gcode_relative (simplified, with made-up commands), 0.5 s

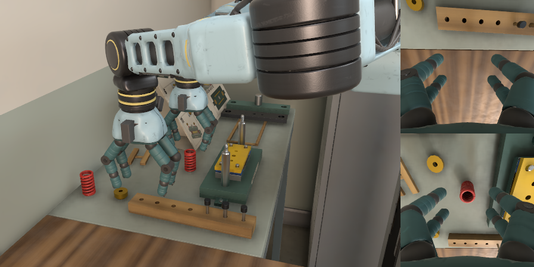R 436 79 898, 0 0 -100, -100 -1 0, 60, tips 19 -37 131, 19 39 131, -19 38 131, -19 -38 131. L 434 330 934, 0 0 -100, -100 -1 0, 67, tips 19 42 131, 19 -42 132, -19 -42 131, -19 42 131. Base. Camera 166 850 1273, 28 -87 -40, -95 -30 -1

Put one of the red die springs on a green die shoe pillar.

T1 G91 G1 X0.3 Y0.6 Z-7.9 A0.0 B0.0 C0.0 S35.4
T1 M100 (thumb) 0.0 3.4 -0.2
T1 M100 (index) 0.0 -4.0 0.1
T1 M100 (middle) 0.0 -4.0 0.1
T1 M100 (ring) 0.0 4.0 0.1
T2 G91 G1 X0.0 Y0.0 Z0.0 A0.0 B0.0 C0.0 S67.7
